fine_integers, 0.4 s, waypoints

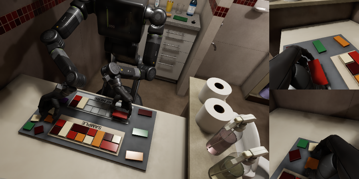R 649 -159 849, 57 1 -82, 2 -100 0, 26, tips 15 18 124, 15 75 125, 6 43 74, -10 40 66, -21 40 59. L 535 167 853, 58 -1 -82, -1 -100 0, 50, tips 15 -2 124, 15 -88 126, 6 -44 67, -10 -41 59, -22 -41 53. Base. Camera 985 270 1515, -69 -8 -72, -23 97 11
64882,-15945,84906,-29898,-265,-9411,2639,1470,1797,12422,1500,7538,12542,644,4333,7419,-1015,3986,6584,-2105,3950,5950,53506,16676,85261,29927,-197,9499,4961,1542,-154,12417,1506,-8840,12551,616,-4391,6668,-970,-4143,5871,-2151,-4072,5342,0,0,0

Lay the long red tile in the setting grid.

64937,-16037,84781,-29994,70,-9483,2643,1456,1807,12422,1502,7449,12539,644,4343,7369,-1030,4025,6557,-2068,3949,5976,53444,16585,85169,29945,-131,9436,3469,1523,-865,12512,1543,-8166,12604,613,-4388,6710,-975,-4155,5849,-2096,-4073,5397,-1,16,0
